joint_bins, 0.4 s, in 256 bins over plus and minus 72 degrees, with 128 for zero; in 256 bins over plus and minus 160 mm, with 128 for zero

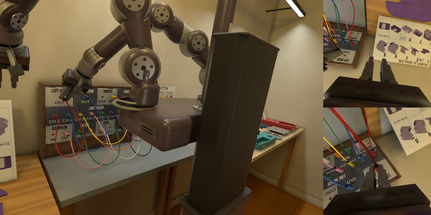R joints -62 45 6 85 104 -27 -45, 425 288 301, 64 26 -72, 0 94 34, 12. L joints 68 14 5 128 -110 -39 51, 315 471 365, 64 1 -77, 1 100 2, 22. Torso joints 830. Base. Camera -375 485 456, 72 -66 -21, -65 -75 12

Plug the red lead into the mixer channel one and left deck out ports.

131 132 127 124 127 130 125 1 128 128 128 128 128 128 128 61 128 128 128 128
